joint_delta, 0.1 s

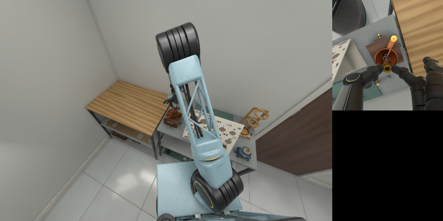R joints -26 39 -25 110 29 34 -55, 692 71 220, 5 1 -100, 80 59 5, 19, tips 0 -23 175, 30 101 174, 0 19 177, -30 98 175. Torso joints 659. Base. Camera 17 197 986, 64 -5 -77, -8 -100 0

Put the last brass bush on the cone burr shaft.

R510515514502508481493485t500509497i500500500m500486495r500500500 B500500500
